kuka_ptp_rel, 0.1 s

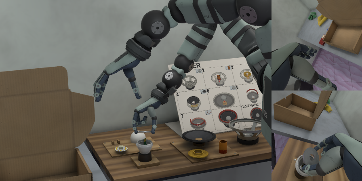R joints 150 35 -18 121 -22 2 -26, 474 -280 116, 2 43 -90, 100 -1 2, 30, tips 12 8 105, 12 64 106, 5 37 59, -9 34 53. L joints 153 11 52 94 56 -23 -8, 525 66 337, 0 0 -100, -100 0 0, 81, tips 13 10 103, 18 -89 104, 3 -89 105, -11 -90 102. Torso joints 668. Base. Camera 438 1157 645, 4 -96 -26, -100 -3 -3

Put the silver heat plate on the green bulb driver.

R: PTP_REL {A1 -1.43, A2 0.56, A3 0.36, A4 -0.34, A5 -0.34, A6 0.72, A7 -0.69}
R: GRIP(15.1)
R: SET_index({index_x 0.8, index_y -1.0, index_z -0.8})
R: SET_ring({ring_x 0.0, ring_y 0.0, ring_z -0.9})
L: PTP_REL {A1 -0.05, A2 -0.10, A3 -0.01, A4 -0.12, A5 0.00, A6 -0.04, A7 -0.02}
